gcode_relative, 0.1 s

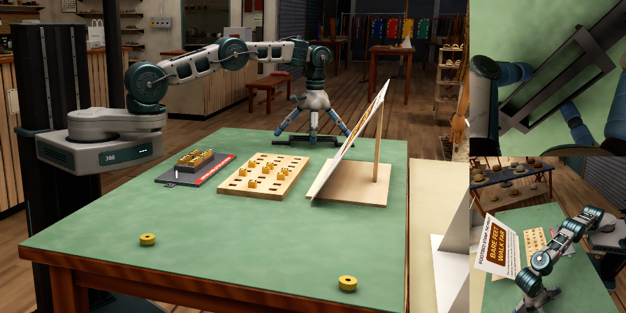R 429 592 29, 0 0 -100, -62 79 0, 55, tips 0 -37 157, 117 0 144, 0 37 157, -117 0 144. Base. Camera 1358 -717 400, -68 69 -27, 71 70 0

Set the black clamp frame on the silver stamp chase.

G91 G1 X0.0 Y-0.9 Z10.9 A0.0 B0.0 C0.0 S40.0
M100 (index) -1.6 0.0 1.3
M100 (ring) 1.6 0.0 1.4
